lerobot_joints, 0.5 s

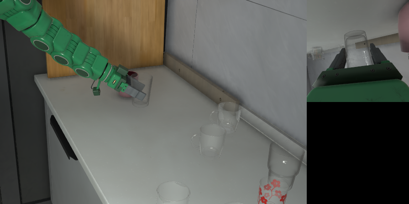R joints -36 19 -29 19 -72 10 135, 552 684 71, 80 35 -49, -40 92 0, 71. Camera 1037 -614 674, -29 86 -42, 94 34 5
{"j1.pos": -35.8, "j2.pos": 18.6, "j3.pos": -29.1, "j4.pos": 19.0, "j5.pos": -72.3, "j6.pos": 9.6, "j7.pos": 135.4, "grip.pos": 75}

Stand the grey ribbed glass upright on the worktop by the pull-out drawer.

{"j1.pos": -35.0, "j2.pos": 19.3, "j3.pos": -29.3, "j4.pos": 18.4, "j5.pos": -72.5, "j6.pos": 10.1, "j7.pos": 134.7, "grip.pos": 64}
